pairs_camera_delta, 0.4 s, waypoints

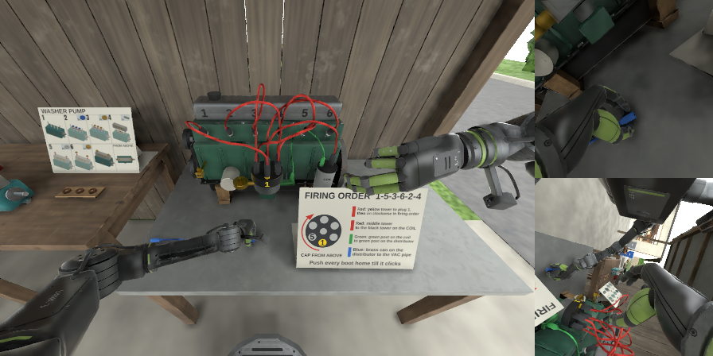R 191 -12 360, -58 -6 81, -75 43 -51, 68, tips 15 5 125, 24 88 125, 6 88 125, -10 40 66, -22 39 59. L -67 247 722, 9 73 68, -10 68 -72, 26, tips 15 -26 124, 24 -67 126, 6 -67 125, -10 -40 66, -21 -39 59. Base. Head 0 41. Camera 678, 0 -75 -66

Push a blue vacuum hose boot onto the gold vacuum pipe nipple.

R: position x=+0 y=+0 z=+0 rotation rx=+0.1 ry=+0.0 rz=+0.0 grip=+1 index index_x=+1 index_y=+0 index_z=+0 middle middle_x=+0 middle_y=+1 middle_z=+0 ring ring_x=+0 ring_y=+0 ring_z=+0 little little_x=+0 little_y=+0 little_z=+0 | L: position x=+0 y=+0 z=+0 grip=-17 thumb thumb_x=+0 thumb_y=-8 thumb_z=+0 index index_x=+0 index_y=+11 index_z=+0 middle middle_x=+0 middle_y=+9 middle_z=+0 ring ring_x=+0 ring_y=+0 ring_z=+0 little little_x=+0 little_y=+0 little_z=+0
